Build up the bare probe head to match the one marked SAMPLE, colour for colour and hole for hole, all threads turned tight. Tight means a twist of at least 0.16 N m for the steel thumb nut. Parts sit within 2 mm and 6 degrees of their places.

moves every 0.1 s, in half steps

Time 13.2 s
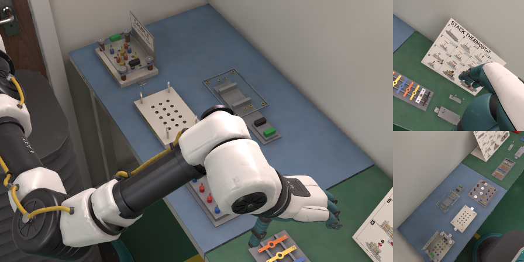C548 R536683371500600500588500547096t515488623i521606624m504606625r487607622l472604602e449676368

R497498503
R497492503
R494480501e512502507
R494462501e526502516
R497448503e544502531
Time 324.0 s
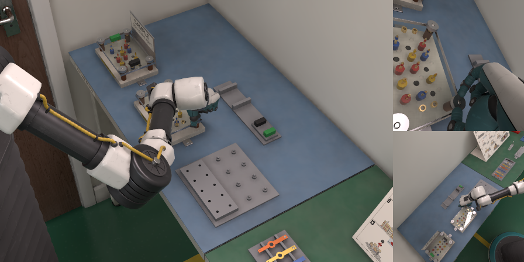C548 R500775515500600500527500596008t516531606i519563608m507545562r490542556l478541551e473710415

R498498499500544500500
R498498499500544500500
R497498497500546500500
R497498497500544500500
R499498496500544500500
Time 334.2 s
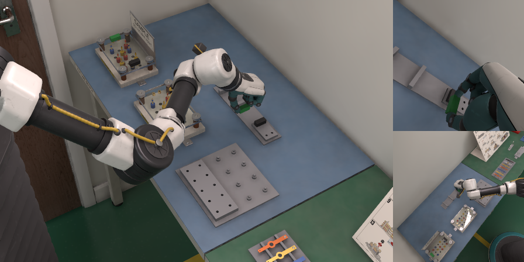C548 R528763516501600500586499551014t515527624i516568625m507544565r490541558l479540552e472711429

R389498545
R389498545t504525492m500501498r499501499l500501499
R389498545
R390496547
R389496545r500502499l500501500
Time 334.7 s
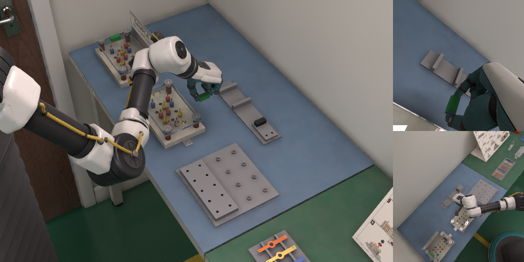C548 R502763527500600500586500551014t516527624i516568625m507545563r490542556l478541551e456724437

R389498545
R391498544
R395500541
R402502539
R426514528
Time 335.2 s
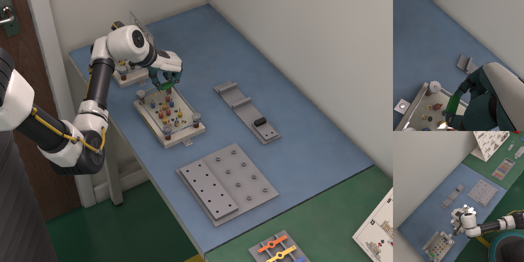C548 R476763538500600500586500551014t516527624i516568625m507545563r490543556l478542551e433732449

R455524517
R482520504
R494508501
hold
hold
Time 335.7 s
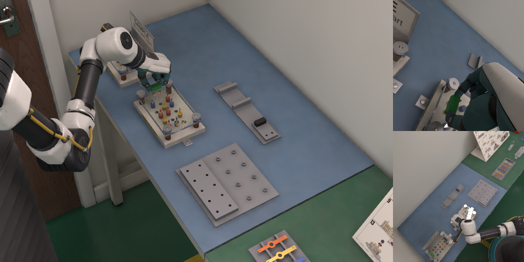C548 R471767540500600500586500551014t516527624i516568625m507545563r490543556l478542551e427733451

R498496499
R500498498
R501502496
R501506496
R499508496
R500508498
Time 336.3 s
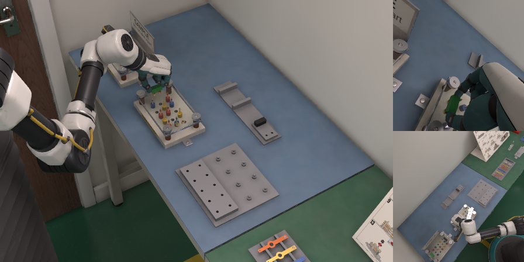C548 R471768540500600500586500551014t516527624i516568625m507545563r490543556l478542551e428733450

R498508500
R498506500
hold
hold
hold
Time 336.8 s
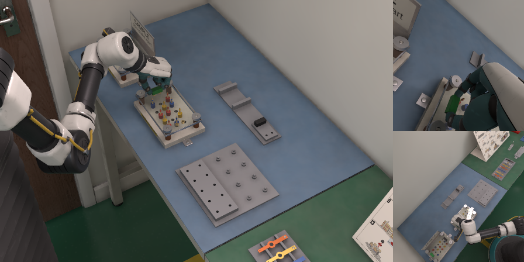C548 R471770540500600500586500551014t516527624i516568625m507545563r490543556l478542551e427733450

hold
hold
R500498498
hold
hold
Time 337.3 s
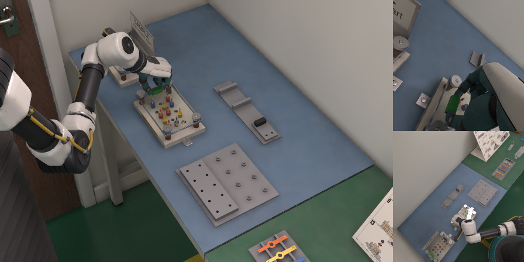C548 R471770540500600500586500551014t516527624i516568625m507545563r490543556l478542551e428733450

hold
Rt502513497i501487497
Rt499500500i500499500
Rt500498500i500502500
Rt500496500i501504500
Ri500503500
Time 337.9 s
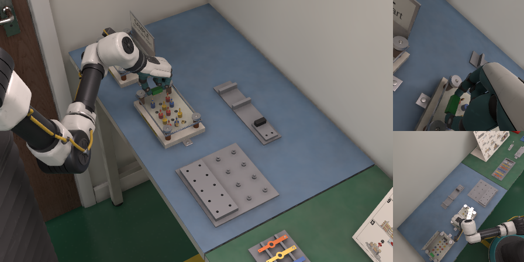C548 R471770540500600500586500551018t516524624i516570626m507545563r490543556l478542551e428733450

Ri500502500
Rt499498500i499500500m500499504r500498503l501498502
Rm500499506r500499503l500499503
R500486500i499500500r500498506l501498506
R503468497m500500506r500499503l500499504
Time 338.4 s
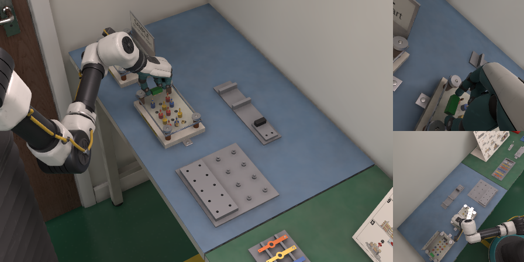C548 R472769540500600500586500551021t515521624i515572626m507544568r490541561l478540555e428733450

R525460492m500500506r500500502
R557468480r500498503l500500502
R586482472
R601490466r500499503
R605494465r500500502l501500501
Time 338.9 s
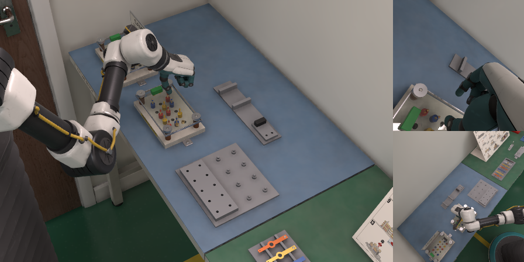C548 R487764535500600500586500551022t515521624i515572626m507544574r490539564l478540558e442730446

R605496465
R605494467r500501501l500500501
R605496465l500499501
R603496465
R605496465
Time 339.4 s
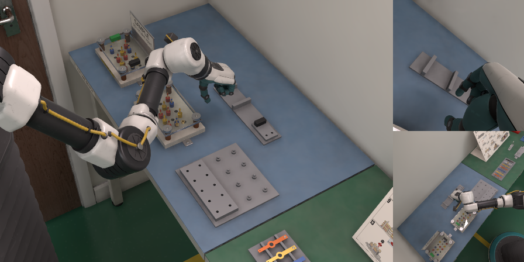C548 R515764526500600500586500551022t515521624i515572626m507544574r490540566l479539560e461720439

R605496465
R607496465500498500500
R601500468
R592510470
R565524479
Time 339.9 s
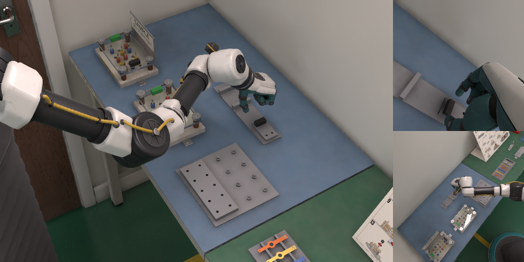C548 R538766519499600500585501552022t515521624i515572626m507544574r490540566l479539560e471711439

R534536488
R507532496
R498518499
hold
hold
hold
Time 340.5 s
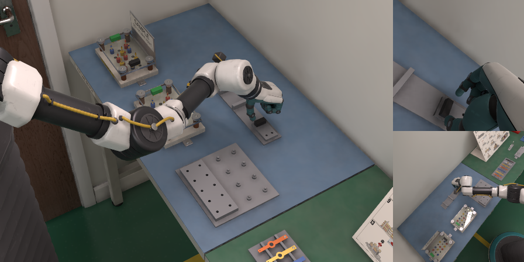C548 R543772518500600500585500552022t515521624i515572626m507544574r490540566l479539560e469711444

R496510499t500498500i500502500
R496522499500502498500
R496530499
R496526501
R496514501
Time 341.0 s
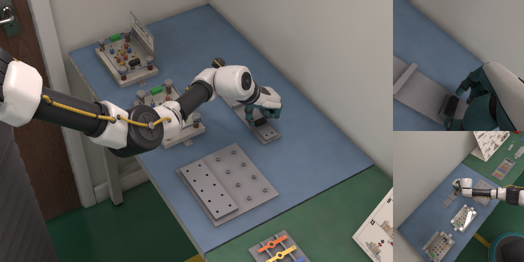C548 R543777518500600500586500551024t515520624i515574626m507544574r490540566l479539560e467712447

R496504499
hold
hold
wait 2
R496494499
hold
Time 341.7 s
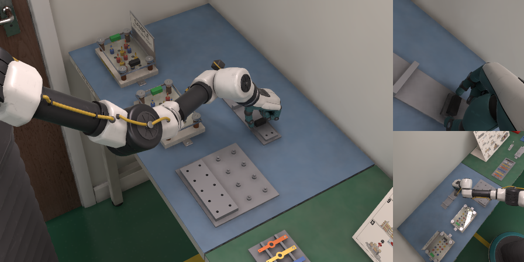C548 R543778518500600500586500551024t515519624i515574626m507544574r490540566l479539560e466713448

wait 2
R499496496t500506500i500494500
hold
Ri500494500
Rt500504500
Rt500501500i500499500
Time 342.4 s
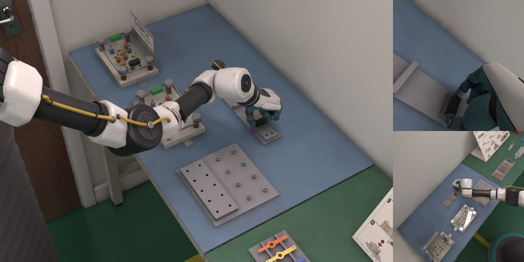C548 R543778518500600500586500551017t515525625i515570626m507544574r490540566l479539560e467713447

Rt500508498i501489497r500500499l500500499
Rt501518495i503480494m500500497r500500497l501500497
R498496499t502525492i504473491
Rm500500497r500500497l501501497
R498490499m500500497r500500497l501501497
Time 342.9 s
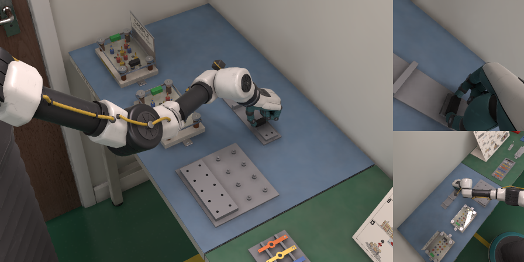C548 R543778518500600500586500551014t515526624i516567625m507544571r490540562l479539556e467713447

R498472499t502525492m500500497
R495448497m500500497r500500497l500500498
R481424496m500500497r500500497l500500498
R462414495
R425438489t503525492m500500497r500501498l500501498
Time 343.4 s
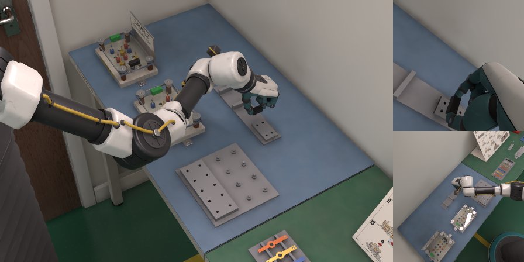C548 R539764517501600500586499551014t515526624i515567625m507544566r490540558l479540553e471711438

R394470486
R375494484
R371498485m500501498r499501499l500501499
R371498485
R373498485
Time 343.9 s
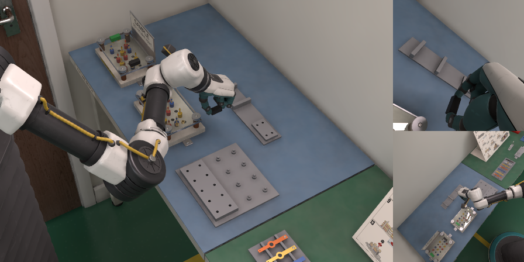C548 R509763513501600500586499551015t515526624i515567625m507545563r490542557l478541551e470714422

R376500486r500501499
R384504486
R414514492
R448526496
R477522499
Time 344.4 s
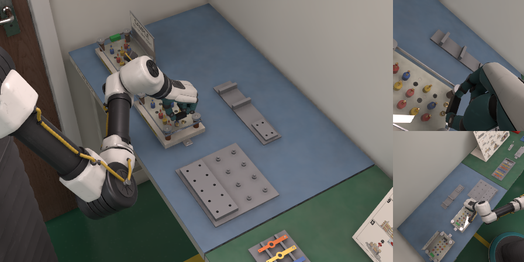C548 R488766511501600500586499551015t515526624i515567625m507545563r490542556l478541551e456725418

R492510500
hold
hold
hold
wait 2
R499498502
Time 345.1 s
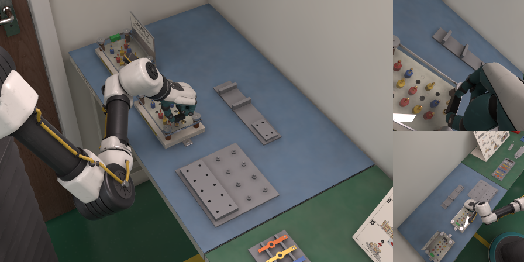C548 R488767511500600500586500551015t515526624i515567625m507545563r490542556l478541551e454726418

hold
R499498502
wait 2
R498500500
R500504502
R500508502
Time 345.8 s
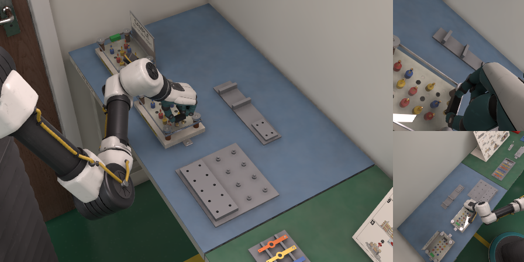C548 R488767511500600500586500551015t515526624i515567625m507545563r490542556l478541551e454726419

R499508502
R498508500
R498508500
R498506500t504525491
R498502500
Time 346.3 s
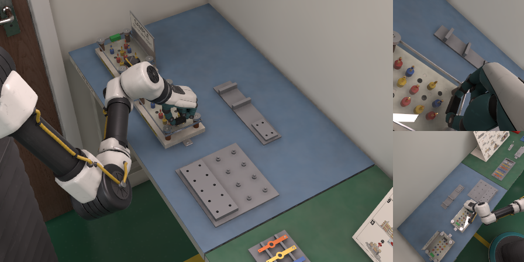C548 R489770511500600500586500551015t515526624i515567625m507545563r490542556l478541551e452727419

R498498500
hold
hold
Rt501513497i501487497
Rt499500500i500499500
Rt500498500i500502500
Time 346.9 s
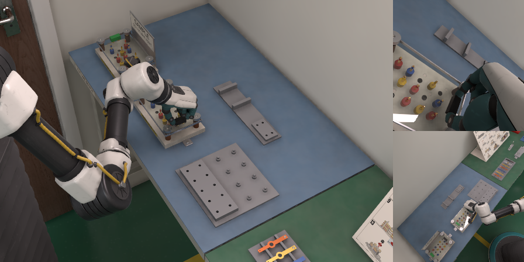C548 R489770511500600500586500551017t516525624i515568626m507545563r490542556l478541551e452727419

Rt500496500i501504500
hold
hold
Rm500499504r500500503l500500502
Rm500499506r500499504l500499503
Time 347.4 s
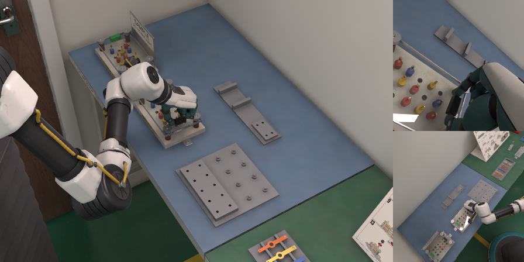C548 R489770511500600500586500551021t516522624i516572626m507545563r490542557l478541551e452727419

R498488500t499499500r500497504l501498506
R500470498m499500506r500499505
R505448488500506500500m499500506l500500503
R514428474500516500500r500500504l500500502
R522418462500526500500m500500502r500500502l500500502
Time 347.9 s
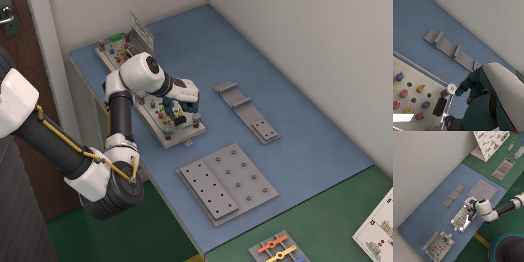C548 R491760508500600500589499545022t515521624i516572626m506544573r490540564l478540558e459723417

R524414455500532500500m500500501r500500502
R521426460499530502500r500500502
R517442469498522500500
R510462481498514500500
R502482491
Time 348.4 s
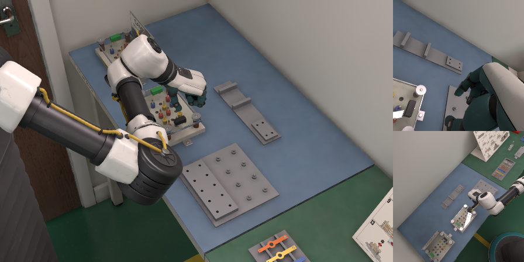C548 R495746500500600500596500528022t515521624i516572626m506543574r490540566l478540559e478701412

hold
hold
hold
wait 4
R497498503
hold
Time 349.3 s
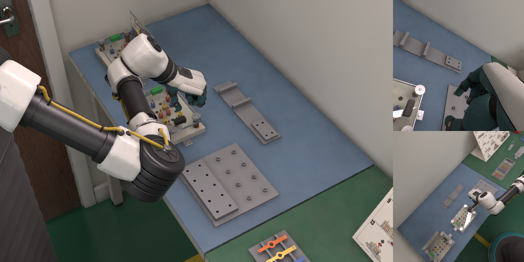C548 R495746500500600500596500527022t515521624i516572626m506543574r490540566l479540559e480699412

hold
hold
hold
hold
hold
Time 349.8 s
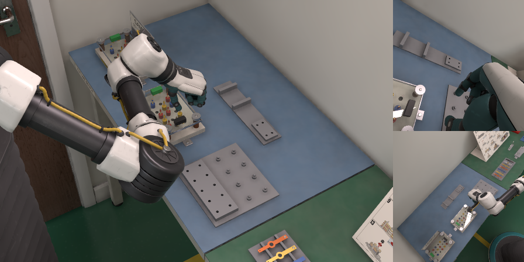C548 R495746500500600500596500527022t515521624i516572626m506543574r490540566l479540559e479700412

hold
hold
hold
hold
hold
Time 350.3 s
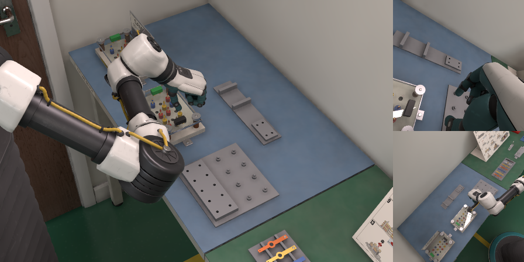C548 R495746500500600500596500527022t515521624i516572626m506543574r490540566l478540559e479700412

done
